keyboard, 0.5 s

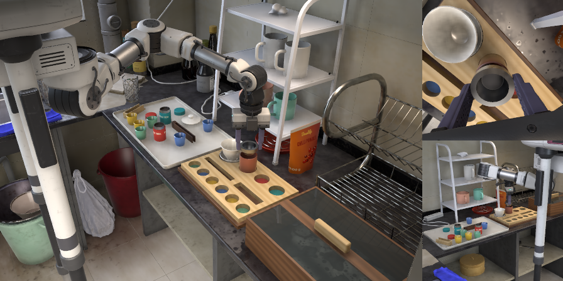R 113 669 1092, -1 100 0, 100 1 2, 57. Base. Camera 784, 0 51 86, 100 1 0

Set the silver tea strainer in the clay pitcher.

> a1 f11 s1 x10
